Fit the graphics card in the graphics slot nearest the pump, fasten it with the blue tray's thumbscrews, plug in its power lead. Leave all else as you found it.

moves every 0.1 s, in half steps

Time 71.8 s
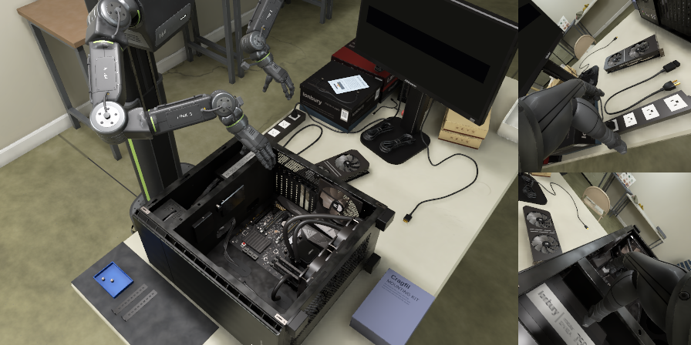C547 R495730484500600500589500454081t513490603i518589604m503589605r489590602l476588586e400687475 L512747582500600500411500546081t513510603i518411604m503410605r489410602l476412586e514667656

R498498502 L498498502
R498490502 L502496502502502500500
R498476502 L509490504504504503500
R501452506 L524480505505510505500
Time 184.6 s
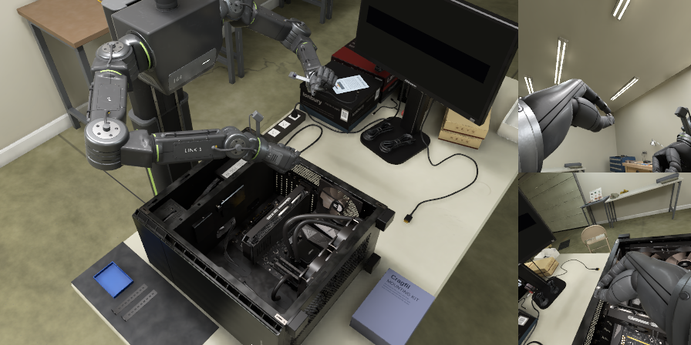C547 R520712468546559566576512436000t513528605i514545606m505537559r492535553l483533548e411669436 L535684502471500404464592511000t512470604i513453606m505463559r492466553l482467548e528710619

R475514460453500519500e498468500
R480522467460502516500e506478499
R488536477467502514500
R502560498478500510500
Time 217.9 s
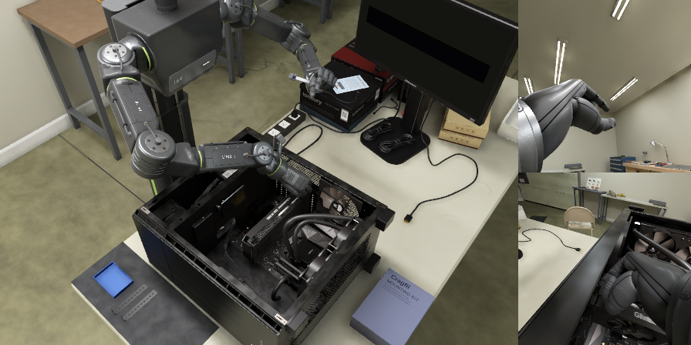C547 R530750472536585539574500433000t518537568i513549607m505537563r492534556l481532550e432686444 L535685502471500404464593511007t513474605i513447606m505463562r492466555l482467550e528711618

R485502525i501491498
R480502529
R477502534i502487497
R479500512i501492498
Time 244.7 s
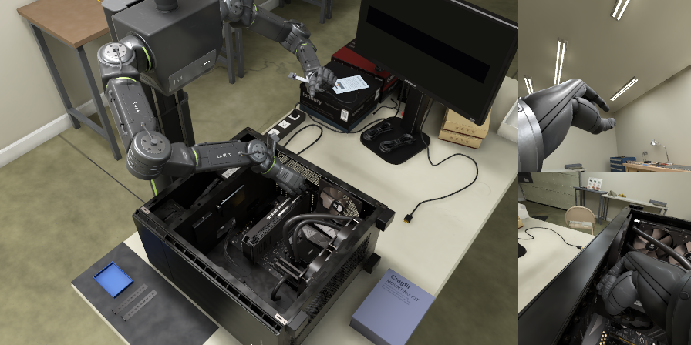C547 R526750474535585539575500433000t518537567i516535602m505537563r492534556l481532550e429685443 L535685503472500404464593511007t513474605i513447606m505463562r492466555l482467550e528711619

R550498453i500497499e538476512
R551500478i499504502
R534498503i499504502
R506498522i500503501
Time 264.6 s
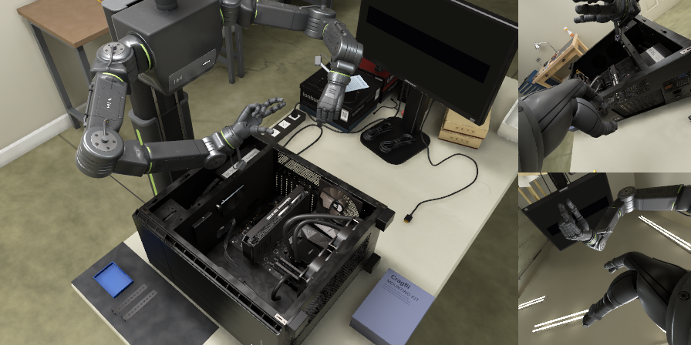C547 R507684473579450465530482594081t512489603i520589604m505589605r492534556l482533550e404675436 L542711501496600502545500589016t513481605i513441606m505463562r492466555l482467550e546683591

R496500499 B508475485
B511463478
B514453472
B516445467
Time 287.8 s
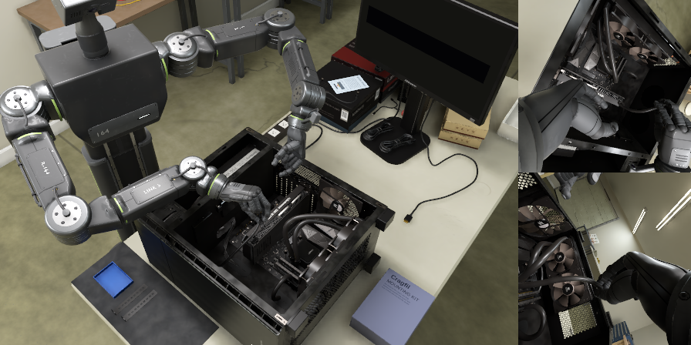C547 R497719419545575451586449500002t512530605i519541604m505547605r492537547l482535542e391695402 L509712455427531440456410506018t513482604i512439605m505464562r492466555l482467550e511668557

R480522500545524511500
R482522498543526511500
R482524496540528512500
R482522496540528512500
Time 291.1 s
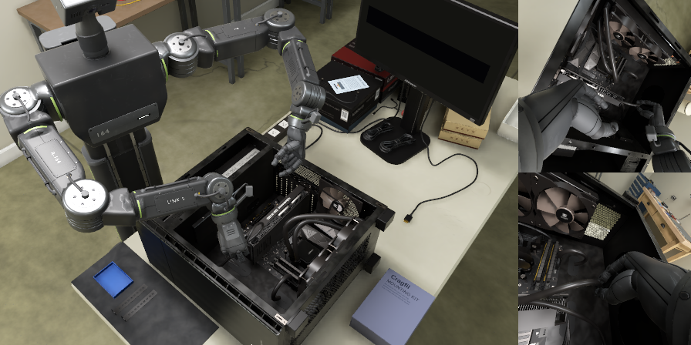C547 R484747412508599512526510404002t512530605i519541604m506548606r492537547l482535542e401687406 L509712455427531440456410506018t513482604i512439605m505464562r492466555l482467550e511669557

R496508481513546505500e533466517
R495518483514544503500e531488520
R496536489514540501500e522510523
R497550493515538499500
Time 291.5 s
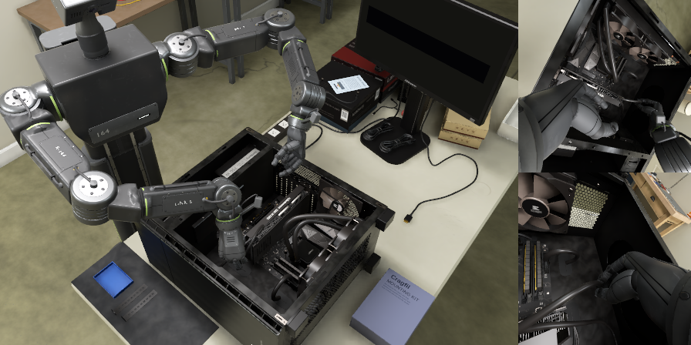C547 R483751409510598518502518402002t512530605i519541604m506548606r492537547l482535542e405684409 L509712455427531440456410506018t513482604i512439605m505464562r492466555l482467550e511669557

R498562498515536495500
R498568498516536493500
R498570500516534493500
R498566500516530493500
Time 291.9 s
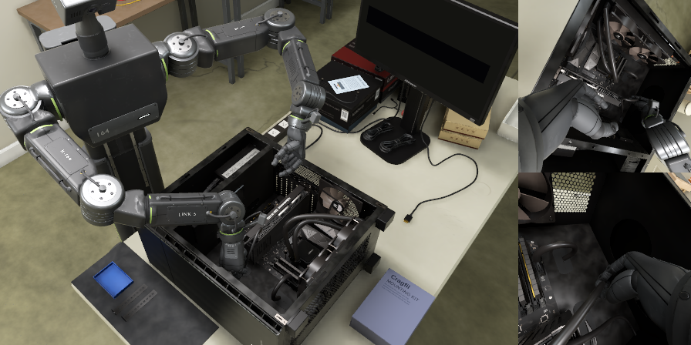C547 R484762409517595524484527405002t512530605i519541604m506549606r492537547l482535542e407691413 L509712455427531440456410506018t513482604i512439605m505464562r492466555l482467550e511668557

R498552500513524495500
R498538500509518496500
hold
hold
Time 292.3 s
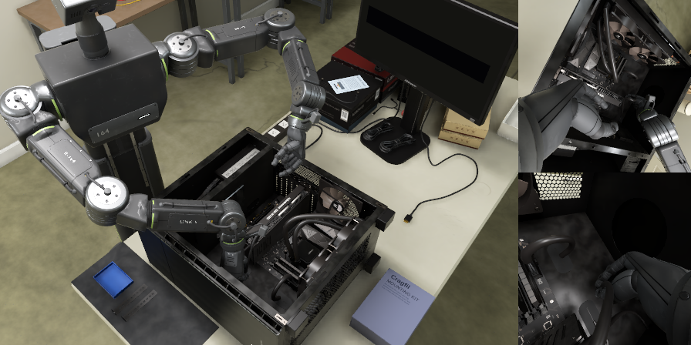C547 R484768409522594527475532409002t511530605i519541604m506549606r492537547l482535542e408696416 L509712455427531440456410506018t513482604i512439605m505464562r492466555l482467550e511668557

hold
R498500502500502500500t502513496i499497499m499492496
Rt503515495i499496499m499491496
Rt503517494i499495498m499490495
Rt503519492i498494497m498488494
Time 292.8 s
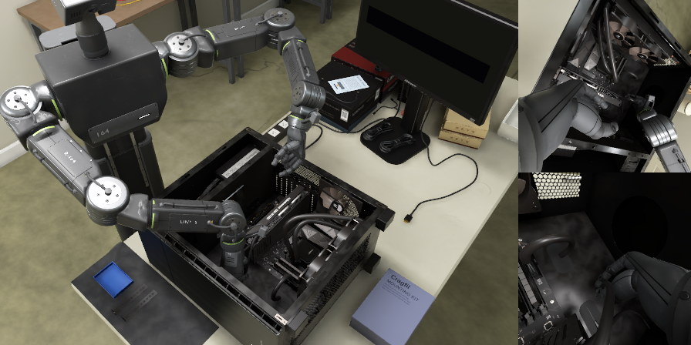C547 R484768409522594527474533409001t512530605i520540604m506549606r492537547l482535542e408696417 L509712455427531440456410506018t513482604i512439605m505464562r492466555l482467550e511669557

R496494501498498500500t503522491i498493497m498487494
R496488501498492500500
R497474504496482501500
R499460506494472501500
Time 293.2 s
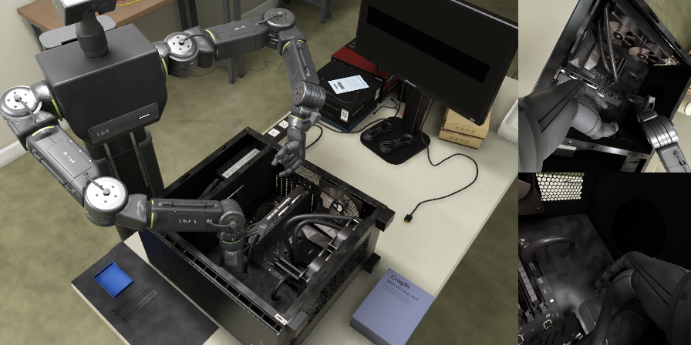C547 R484767409521594527478532408000t511531604i520540604m505549606r492537547l482535542e407695415 L509712455427531440456410506018t513482604i512439605m505464562r492466555l482467550e511669557

R498448508490464500500
R498440508488458500500
R498438510487454502500
R500436510487454502500
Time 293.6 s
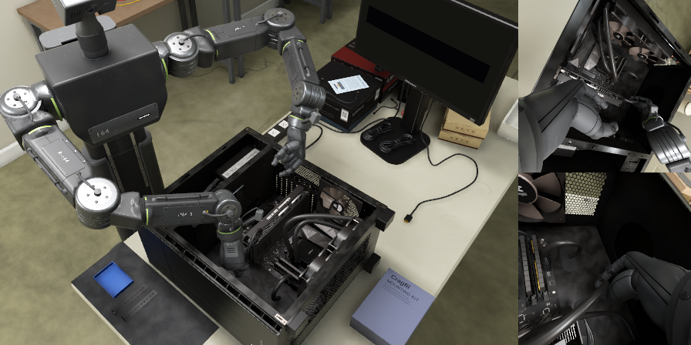C547 R484758411515596525499525403000t511531604i520539604m505549606r492537547l482535542e405690410 L509712455427531440456410506018t513482604i512439605m505464562r492466555l482467550e511669557

R500440512488452500500e489456473
R502444513486454497500e491448476
R501448515487454495500e491442476
R501452516485454495500
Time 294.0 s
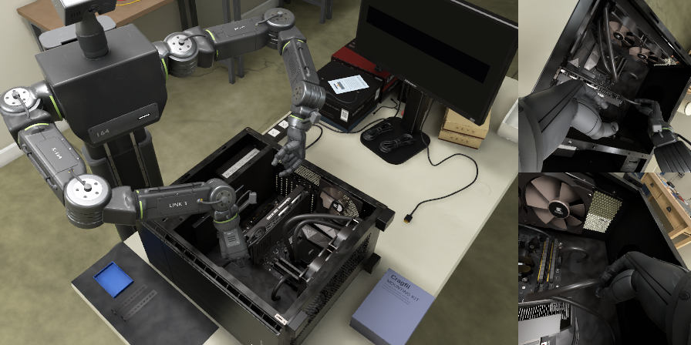C547 R485749412510597521525518405000t511531604i520539604m505548606r492537547l482535542e403682406 L509712455427531440456410506018t513482604i512439605m505464562r492466555l482467550e511668557

R500454518485454493500
R500454520483454493500
R500454520483456493500
R498454522481456492500
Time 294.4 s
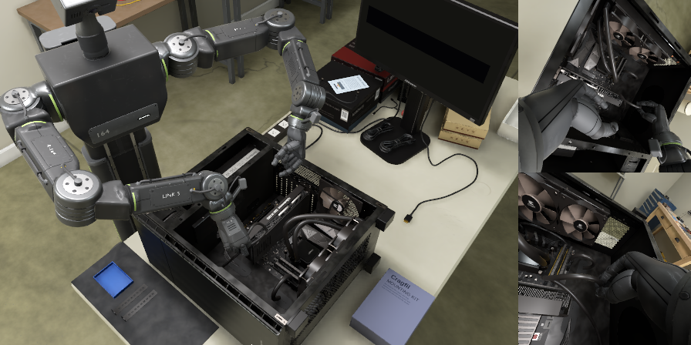C547 R485742415509599514549507413000t512531604i520539604m505548606r492537547l482535542e400676403 L509712455427531440456410506018t513482604i512439605m505464562r492466555l482467550e511669557

R497454524481456492500t503518493i498495498m500488495
R497452524480456490500t503516494i498496498m500489495
R498454520478458489500t502510497i499498500m500492497
R503458515476460489500
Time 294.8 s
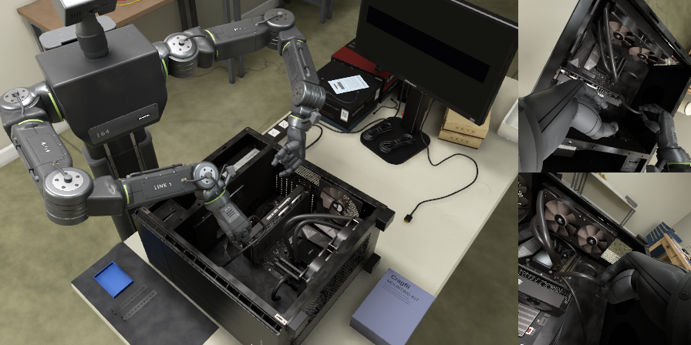C547 R485734418512599504569495428001t511531605i519540605m505548606r492537547l482535542e398671400 L509712455427531440456410506018t513482604i512439605m505464562r492466555l482467550e511669557

R506466509472464488500
R513472505468466487500t503513496i499496498
R516474503466468487500t503515495i499495498m499491496
R518476502466468487500t503517494i498494498m499490496
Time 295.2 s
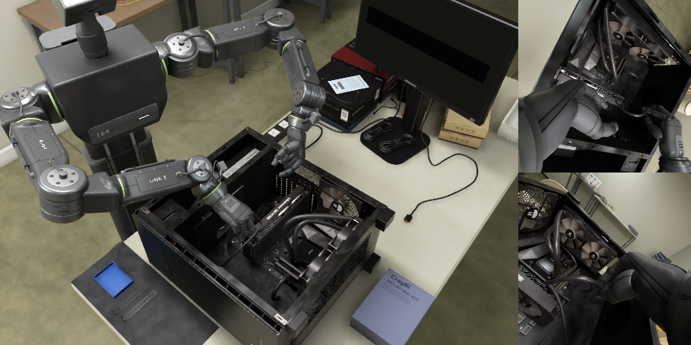C547 R488729419519598490581479445001t511530605i520540605m505547606r492537547l482535542e397668400 L509712455427531440456410506018t513482604i512439605m505464562r492466555l482467550e511669557

R516476501466470487500t503519493i498494497m499489495
R516474503464470487500t504521492i498492497m500489495
R515474505464470487500t504523491i498491496m500488494
R515474509462470488500t504524490m500487494e509486506
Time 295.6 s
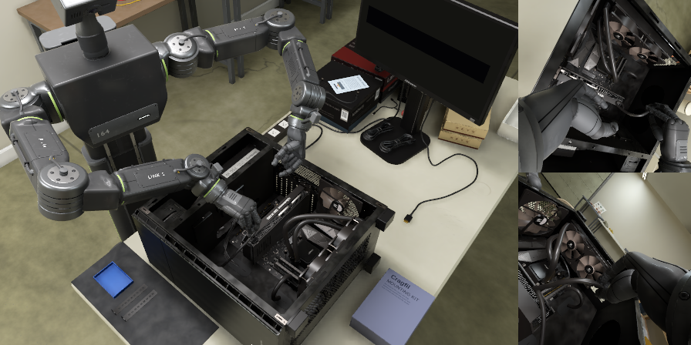C547 R491725418529593475587464465000t511530605i521539605m505547606r492537547l482535542e397667400 L509712455427531440456410506018t513482604i512439605m505464562r492466555l482467550e511669557

R515474509462472488500t504525490e507480505
R513472509462472488500
R513474507462474488500
R513474505462474488500m496486493
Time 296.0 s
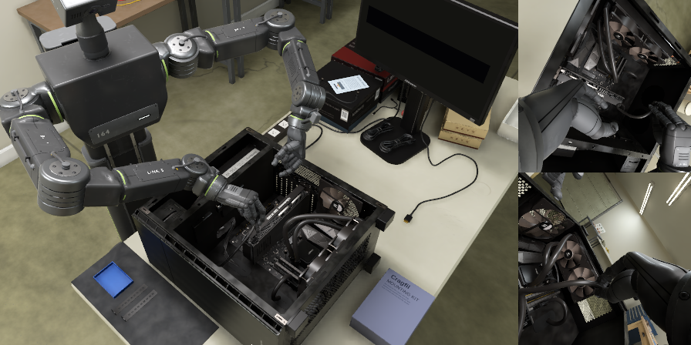C547 R494721419539583461588453489000t512530605i522539604m508547606r492537547l482535542e398664400 L509712455427531440456410506018t513482604i512439605m505464562r492466555l482467550e511669557

R514476503459476490500
R512478502457478489500e502512500
R512478502457478491500e498520498
R512480502457480489500e495524495
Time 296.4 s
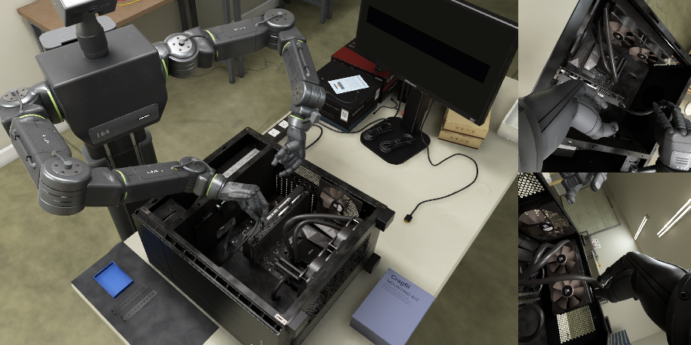C547 R497717419550570449585449512000t512530605i522539605m501545605r492537547l482535542e398665401 L509712455427531440456410506018t513482604i512439605m505464562r492466555l482467550e511669557

R510480502457480491500e497518495
R509482504457480491500e496522497 Le501502496
R507480505457480491500e496518497 Le501502496
R507480507455480491500e496518497 Le501502496
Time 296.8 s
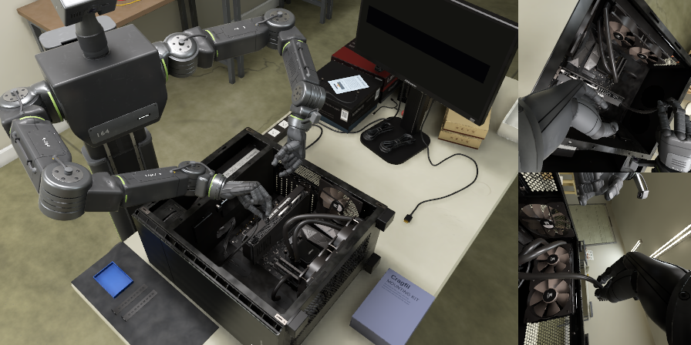C547 R499714419559554439580451534000t512530605i522539605m501545605r492537547l482535542e398668400 L509712455427531440456410506018t513482604i512439605m505464562r492466555l482467550e511669557

R504482509455482491500e495518497
R504484509455482491500e493526496
R504484509455484491500e491532496 L498498500
R505486507455484493500e496526499 L499496496
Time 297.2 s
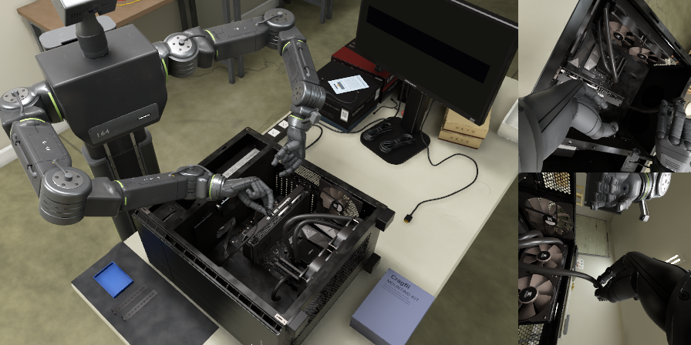C547 R501710421567534435573458554000t512530605i522539604m501545605r492537547l482535542e397671400 L509712455427531440456410506018t513482604i512439605m505464562r492466555l482467550e511669557

R503488505455486493500e496520499 L505496487497502504500
R502490502455486493500e496520499 L512494472496506507500
R502492502453488493500e496516499 L522490453491510513500
R500494502453488493500e496516499 L527484438489512514500
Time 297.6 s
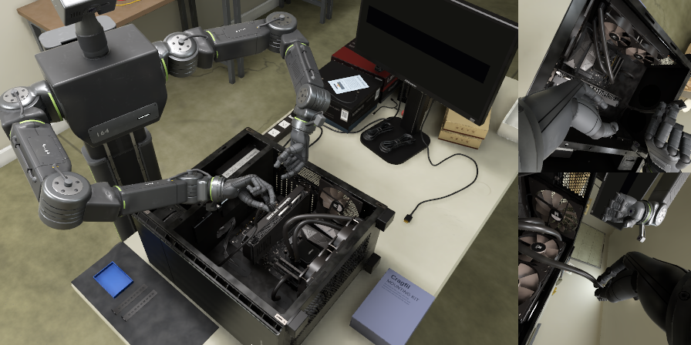C547 R502708421573514434567472568000t512530605i522539604m501545605r492537547l482535542e396674399 L511711451424528441460409509018t513482604i512439605m505464562r492466555l482467550e513670552

R500496502452488494500t503526489e494520499 L529478426487514516500
R499498504452488494500 L528472422485516515500
R497498504452488494500e496514499 L524468423483516513500
R496500507452488494500e494518499 L519464426481514513500e515520415
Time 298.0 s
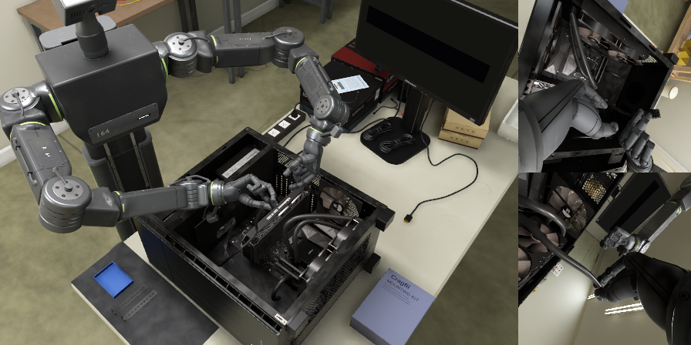C547 R503707422578494438562490578000t512530605i522539604m501544605r492537547l482535542e395677399 L516707439417516447469407520018t513482604i512439605m505464562r492466555l482467550e517675539

R496500507454490495500e494518499 L515466438484512509500e511512425
R496502509456490495500e496516499 L510472451486510507500e506506438
R496502507462492496500e498516502 L504480468
R496502507470492498500t502520493i496495498m504491496e492514498
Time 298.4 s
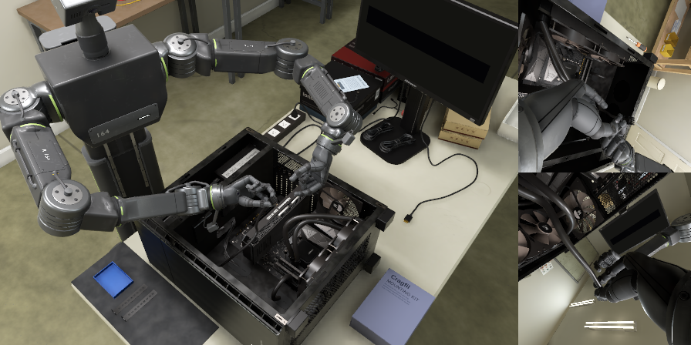C547 R503707423581477446557508582000t513530605i521539604m501544605r492537547l482535542e394679399 L518703430413508451476407529018t513482604i512439605m505464562r492466555l482467550e519677529

R497500505480496498500t501514496i497497499m504494498e492512498
hold
hold
Rt501516495
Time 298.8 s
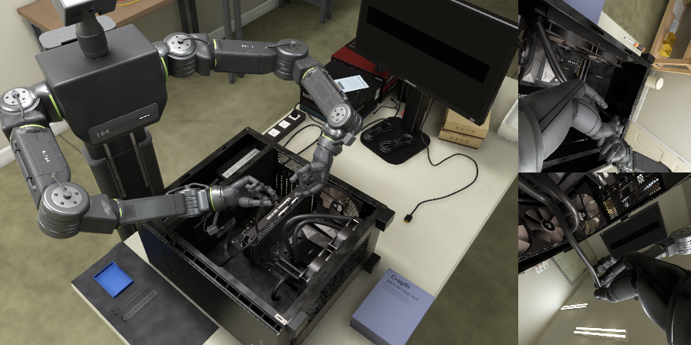C547 R502708424582472449556515581002t512529606i520540605m506546607r492537547l482535542e393681399 L518702430413507451476408529018t513482604i512439605m505464562r492466555l482467550e519677528

hold
hold
L496496499496502497500
L494496499491506494500
L491494494484510491500
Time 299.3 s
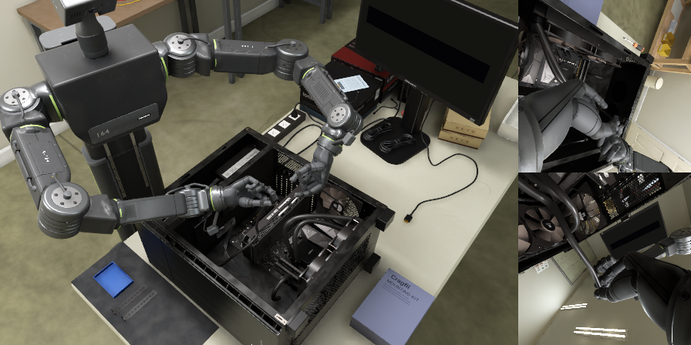C547 R503707424582472449556515581002t512529606i520540605m506546607r492537547l482535542e393681399 L518702430413507452475408531018t513482604i512439605m505464562r492466555l482467550e519677528

L489494494476516485500
L487492491471518482500
L485492491467520479500
L486494489466522477500
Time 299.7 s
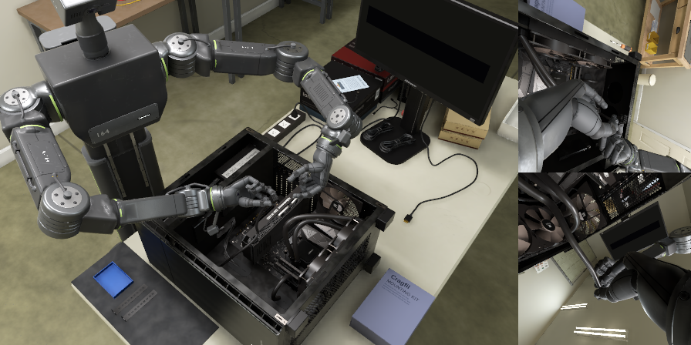C547 R503708424581472449556515581002t512529606i520540605m506546607r492537547l482535542e393681399 L517701428409509459471416547018t513482604i512439605m505464562r492466555l482467550e518678528

L486494489466522477500
L488496489466520475500
L487494491466518475500
L487496491464518474500
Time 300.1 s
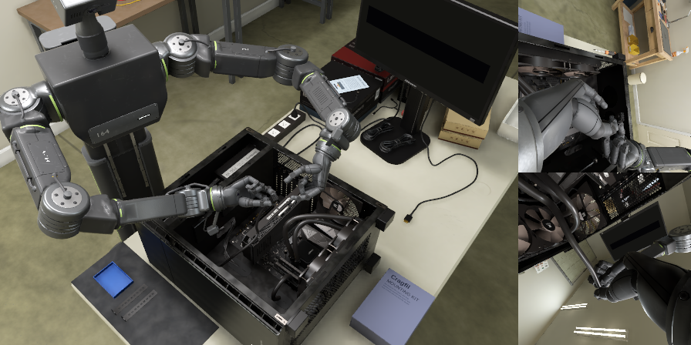C547 R503708424581472449556515581002t512529606i520540605m506546607r492537547l482535542e393681399 L515701427406515468467432565018t513482604i512439605m505464562r492466555l482467550e518680527

L489496492464518474500
L490498490464518474500
L490498490467518473500
L487500491468516475500
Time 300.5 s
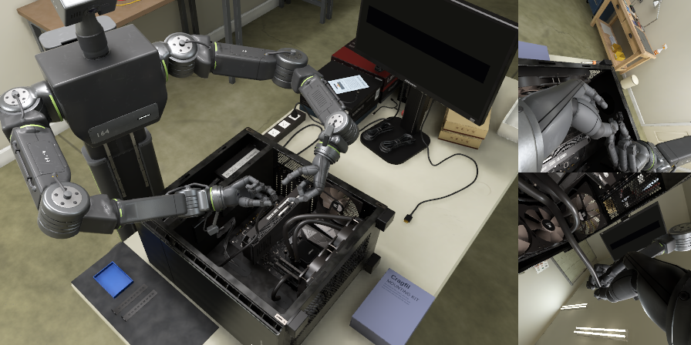C547 R503707424581472449556515581002t512529606i520540605m506546607r492537547l482535542e393681399 L514701425406523474466451580018t513482604i512439605m505464562r492466555l482467550e518683526

L485502491472512476500
L479504492477510481500
L473506491484506487500
L467508491
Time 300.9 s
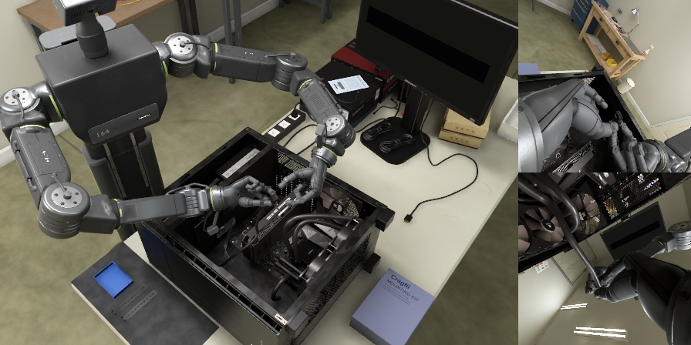C547 R503707424581472449556515581002t512529606i520540605m506546607r492537547l482535542e393681399 L511702424408530476467467588018t513482604i512439605m505464562r492466555l482467550e517685525

L465508493e500500498
L469508494
L473506494
L478504496
